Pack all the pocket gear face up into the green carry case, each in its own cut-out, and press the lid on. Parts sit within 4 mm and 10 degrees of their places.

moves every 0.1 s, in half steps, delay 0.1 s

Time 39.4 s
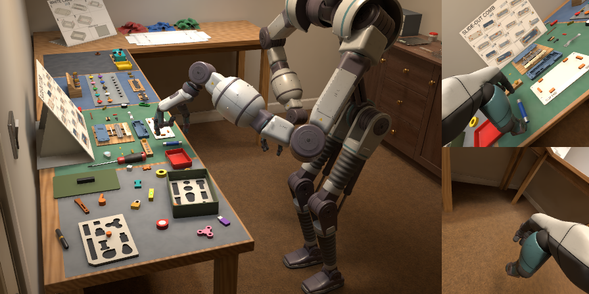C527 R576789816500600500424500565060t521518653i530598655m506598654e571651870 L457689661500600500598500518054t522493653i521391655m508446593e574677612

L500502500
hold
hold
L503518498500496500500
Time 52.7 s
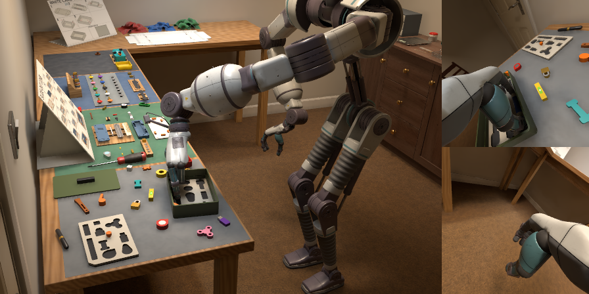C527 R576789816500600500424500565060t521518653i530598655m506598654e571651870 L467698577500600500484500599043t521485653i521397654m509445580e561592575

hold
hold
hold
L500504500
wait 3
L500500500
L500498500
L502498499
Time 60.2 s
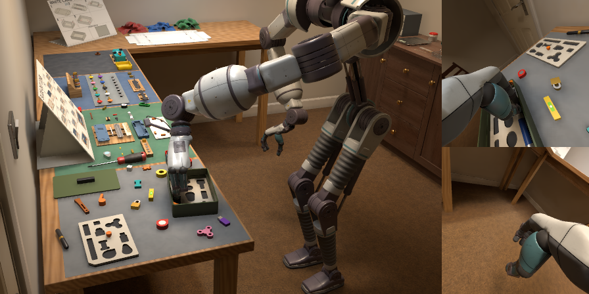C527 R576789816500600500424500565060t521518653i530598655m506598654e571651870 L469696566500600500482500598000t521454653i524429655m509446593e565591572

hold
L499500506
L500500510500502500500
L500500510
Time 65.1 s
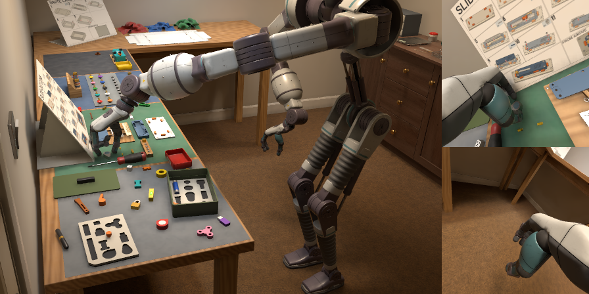C527 R576789816500600500424500565060t521518653i530598655m506598654e571652871 L401700639500600500589500546019t521469653i523414655m509446593e526602616

hold
L500502500
hold
hold
L500502500
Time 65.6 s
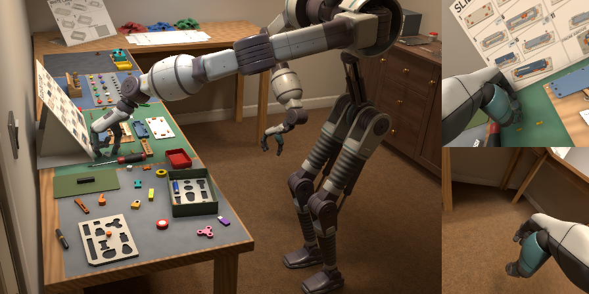C527 R576789816500600500424500565060t521518653i530598655m506598654e571652871 L401700639500600500589500546019t521469653i523414655m509446593e526602616

hold
L500504500
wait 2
L500502500t501501500
L500500500
L499500496
L500500493
Lt500501501
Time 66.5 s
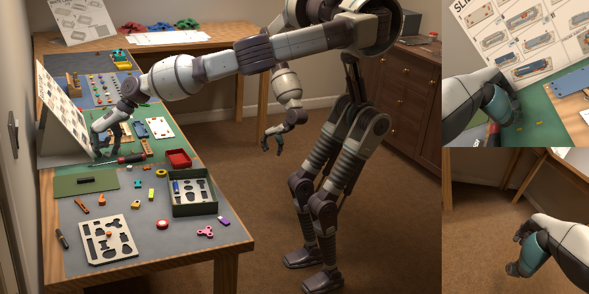C527 R576789816500600500424500565060t521518653i530598655m506598654e571652871 L401700639500600500589500546019t522470653i523414655m509446593e526603616

hold
Lt500499500i500501500
L500502500t499495500i500504500
Lt499494499
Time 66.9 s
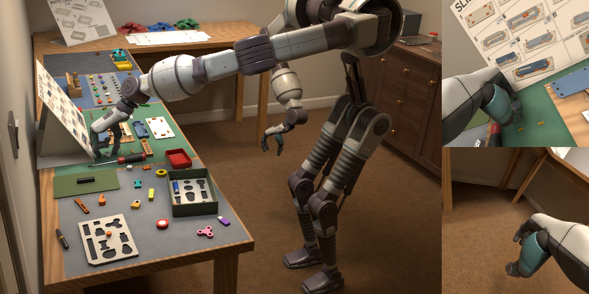C527 R576789816500600500424500565060t521518653i530598655m506598654e571652871 L401700638500600500589500546018t522469654i523415655m509446593e526603616

Lt499494500i500504500
Lt500495500i500504500
Lt500496500i500504500
Lt500495500i500504500
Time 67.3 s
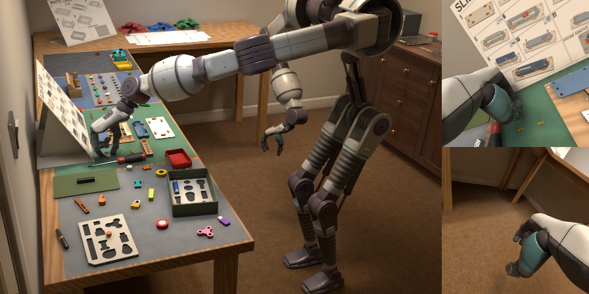C527 R576789816500600500424500565060t521518653i530598655m506598654e571652871 L401700638500600500589500546011t521464654i523420655m509446593e526603616

Lt500498499i500501500
Lt501494498i501504499m500500498
Lt501491498i501508498m500501496
Lt501490498i501509498
Lm500500496
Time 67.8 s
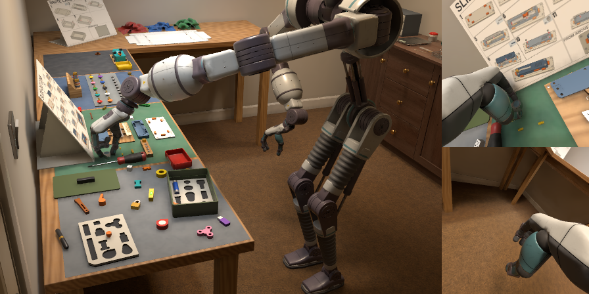C527 R576789816500600500424500565060t521518653i530598655m506598654e571652870 L401700638500600500589500546008t521462653i523421655m509446590e526603616

Lt501490498m500500496
Li502509498m500500496
Lm500500496
hold
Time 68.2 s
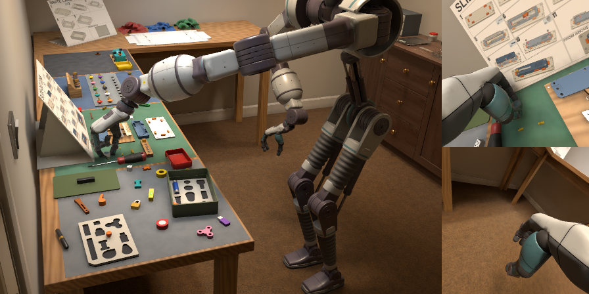C527 R576789816500600500424500565060t521518653i530598655m506598654e571652871 L401700638500600500589500546008t521462653i524421655m509446586e526603616

Li501509497m500500496
L500498500
L500480500m500500497
L501456502500502500500m500499497
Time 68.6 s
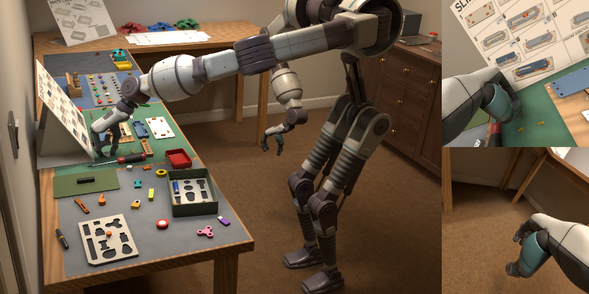C527 R576789816500600500424500565060t521518653i530598655m506598654e571652871 L401700638500600500589500546008t521462653i524421655m509446581e527602615

L511430509500510500500e512450472
L528426522500520500500e523442456
L552446541500540500500e537450438
L576482561502558499500e545470430
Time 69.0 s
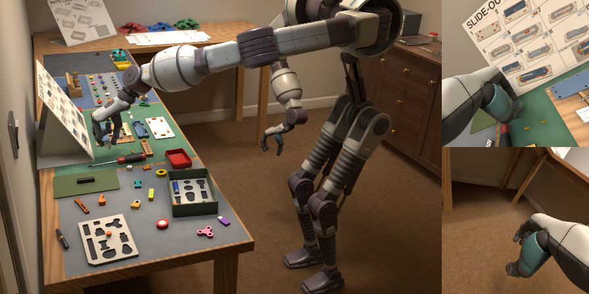C527 R576789816500600500424500565060t521518653i530598655m506598654e571651870 L404686641499600499593501537008t521462653i524421655m509445579e531591607

L590502568502566496500e546480431
L589504571502568496500e544484441
L590504573502570496500e539488452
L589500574503570498500e533490461
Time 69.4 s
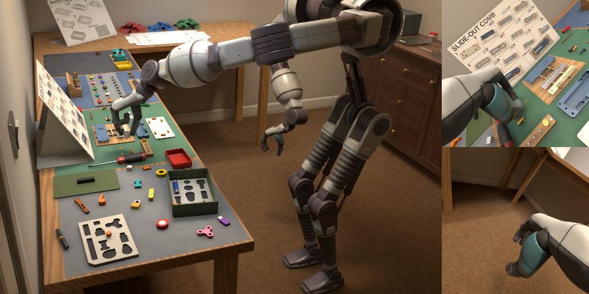C527 R576789816500600500424500565060t521518653i530598655m506598654e571652870 L420686653500600499600500497008t521462653i524421655m509445579e538589597

L590500573503570498500e528496467
L592506572502570496500e523504473
L590504573502570496500e519516479
L588502572502568496500e515528484
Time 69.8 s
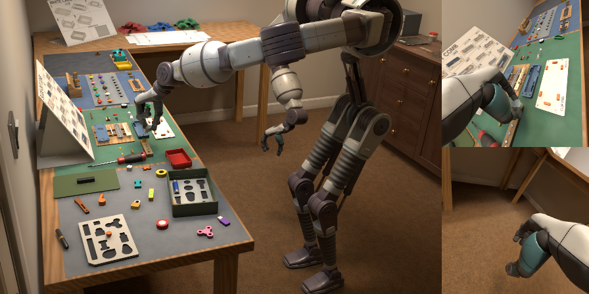C527 R576789816500600500424500565060t521518653i530598655m506598654e571652871 L441685670499600499583500444008t521462653i524421655m509445579e545587589

L581504567502562496500e512538489
L570502558500554497500e508538494
L553502545503542498500e503534498
L535504531503528498500
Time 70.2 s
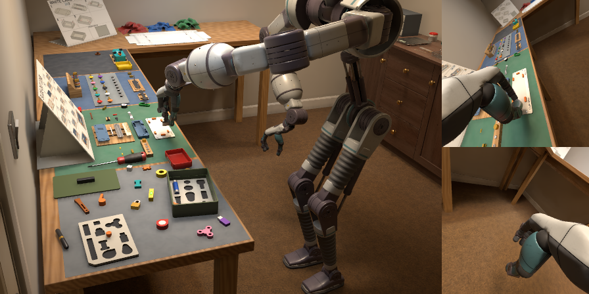C527 R576789816500600500424500565060t521518653i530598655m506598654e571651870 L457685683499600499553500415008t521462653i524421655m509445579e547594587

L519504516500516497500
L509500509
hold
L501500502502500499500
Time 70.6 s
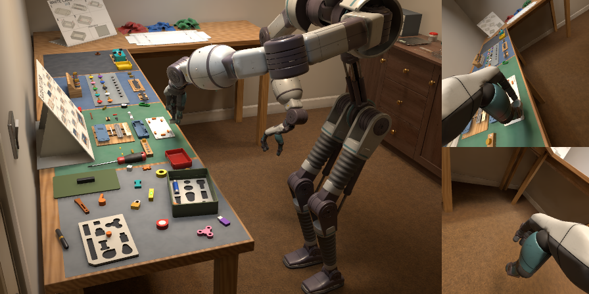C527 R576789816500600500424500565060t521518653i530598655m506598654e571651870 L460685685499600499544500410008t521462653i524421655m509445579e547595587

L500500500
hold
hold
B500501500
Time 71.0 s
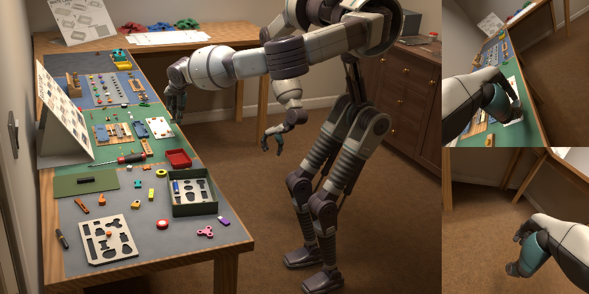C527 R576789816500600500424500565060t521518653i530598655m506598654e571651870 L460685686500600500544500410008t521462653i524421655m509445579e547596587

B501503500
B502506499
B504509499
B505512499
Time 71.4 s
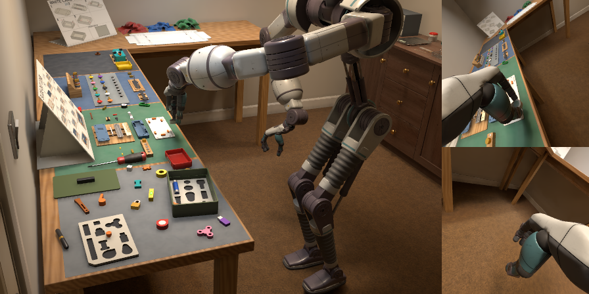C527 R576789814500600500424500565060t521518653i530598655m506598654e572651868 L460685684500600500544500410008t521462653i524421655m509445579e546596585

B505514499
B506517499
B507519498
B508521498
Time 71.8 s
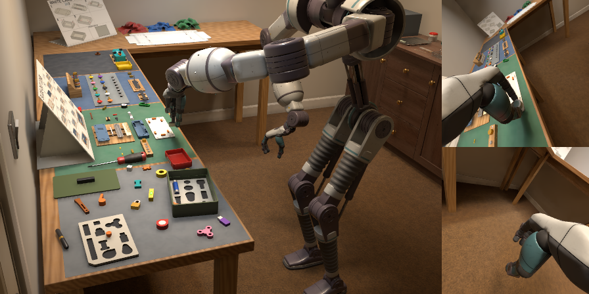C527 R576789807500600500424500565060t521518653i530598655m506598654e572651861 L460685677500600500544500410008t521462653i524421655m509445579e546596578

B508523498
B509525498
B510528497
B511530497
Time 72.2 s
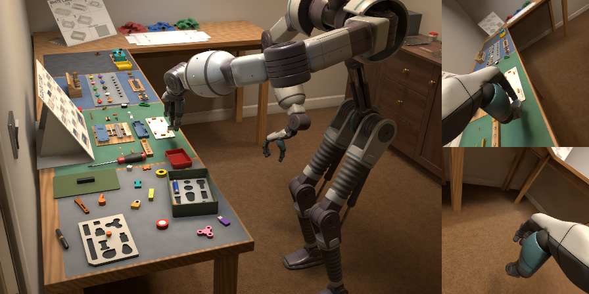C527 R576789798500600500425500566060t521518653i530598655m506598654e573652854 L460685669500600500543500410008t521462653i524421655m509445579e545596571

B511531497
B512533497
B513535497
B514536497
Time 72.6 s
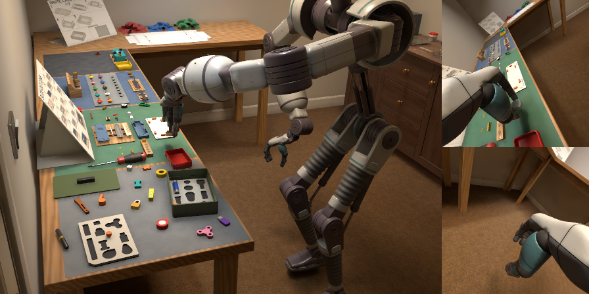C527 R577789782500600500425500567060t521518653i530598655m506598654e574652837 L459685654500600500542500409008t521462653i524421655m509445579e543596554

B514537497
B514538497
B514539496
B515540496
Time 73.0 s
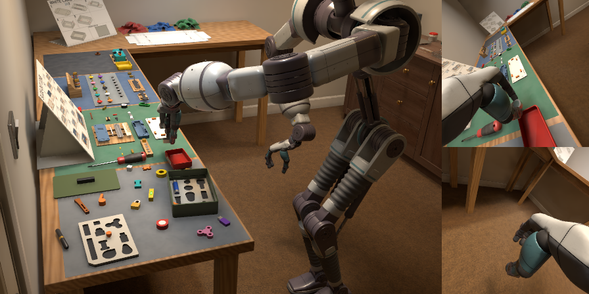C527 R577789768500600500426500567060t521518653i530598655m506598654e574652824 L458685641500600500542500409008t521462653i524421655m509445579e542596542

B515541496
B515542496
B515542496
Lt502491498i501509498m500499500 B516542496
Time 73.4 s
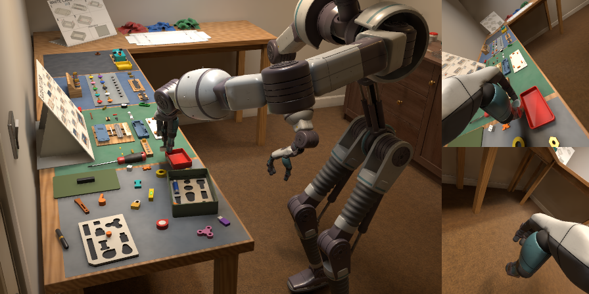C527 R578789748500600500427500568060t521518653i530598655m506598654e575652803 L457685623500600500540500409008t521462653i524421655m509445579e539596521

B516542497
B515542496
B515542496
B515541496
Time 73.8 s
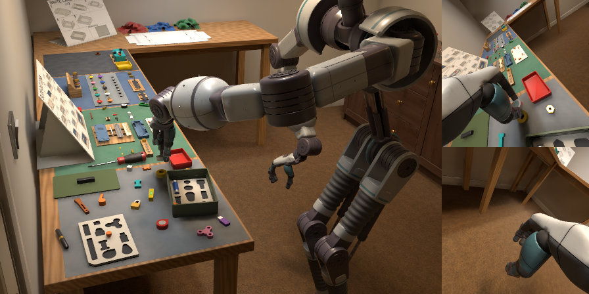C527 R577789730500600500428500569060t521518653i530598655m506598654e576652784 L455685606500600500539500408009t522462653i523421655m509444579e536596503

B515541497
B515540497
B515539496
B514538496
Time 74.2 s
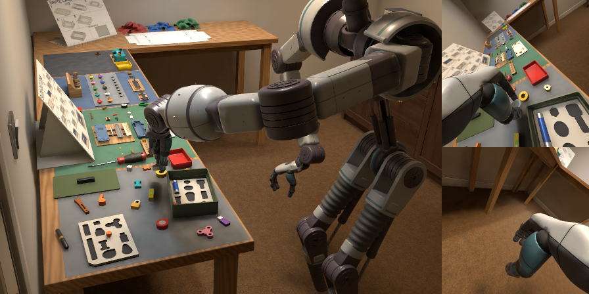C527 R577789712500600500428500570060t521518653i530598655m506598654e576652767 L454685590500600500539500408009t522462653i523421655m509444579e534596486

B513536497
B513535497
B512534497
B512532497
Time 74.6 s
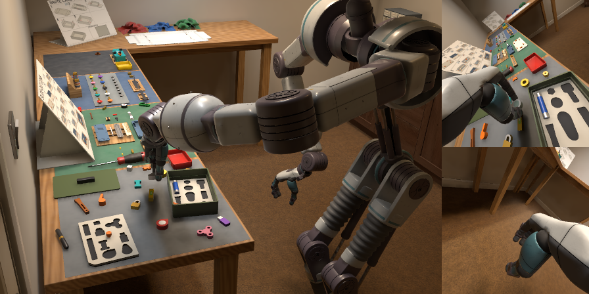C527 R577789697500600500429500570060t521518653i530598655m506598654e576652752 L452685576500600500538500407009t522462653i523421655m509444579e531596471

B511530497
B510528497
B509526498
B509524498
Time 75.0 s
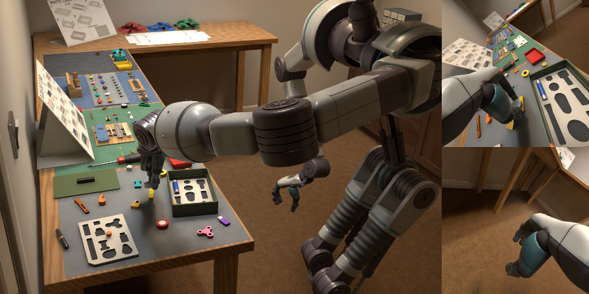C527 R577789686500600500429500571060t521518653i530598655m506598654e577652742 L451685566500600500537500407009t522462653i523421655m509444579e530596462

B508522498
B508520498
B507518499
B506515499
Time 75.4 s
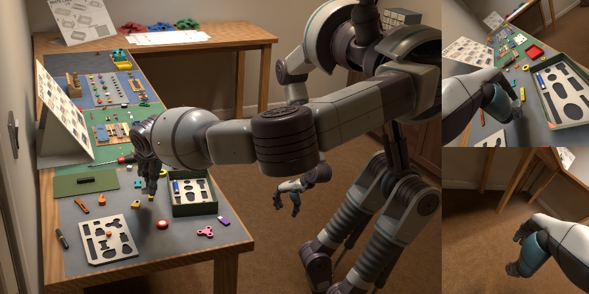C527 R576789676500600500430500571060t521518653i530598655m506598654e576652731 L450685556500600500536500407009t522462653i523421655m509444579e527596451

B504512499
B503510499
B502507499
B502504499
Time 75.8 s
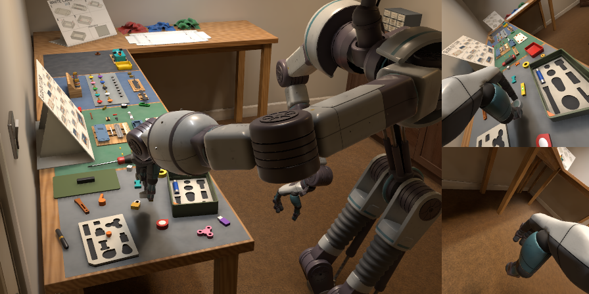C527 R576789672500600500430500571060t521518653i530598655m506598654e576652727 L449685552500600500536500407009t522462653i523421655m509444579e527596447

hold
hold
hold
hold
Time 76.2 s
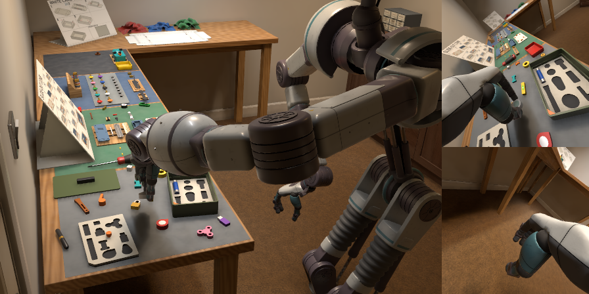C527 R576789671500600500430500572060t521518653i530598655m506598654e576652726 L449685552500600500536500407009t522462653i523421655m509444579e526596446

hold
hold
hold
hold
L495500496500514500500
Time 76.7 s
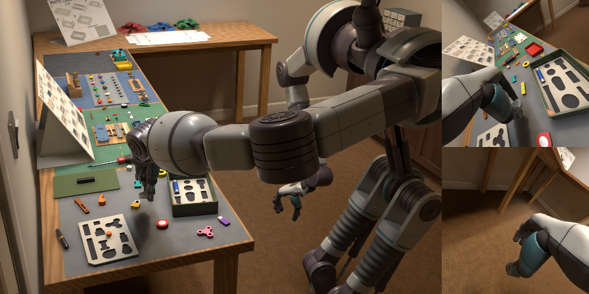C527 R576789671500600500430500572060t521518653i530598655m506598654e576651726 L449685552500600500536500407009t522462653i523421655m509444579e526596446

L490500490500528500500
L489502471499544498500
L489502451499554498500e497540510
L490500435499562498500e493532515
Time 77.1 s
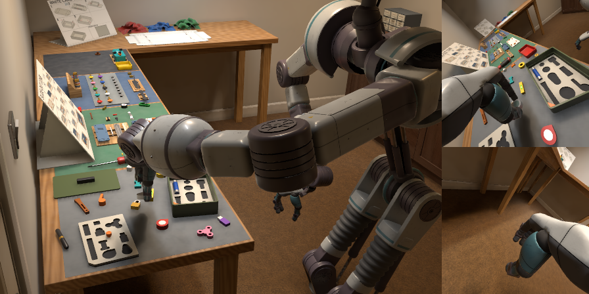C527 R576789671500600500430500572060t521518653i530598655m506598654e576652726 L447685548500600500514500401009t522462653i523421655m509444579e526603447

L491498430499568498500e487524522
L490498428499570498500e479516533
L490502428498570497500e472508540
L488498429498570497500e469498545
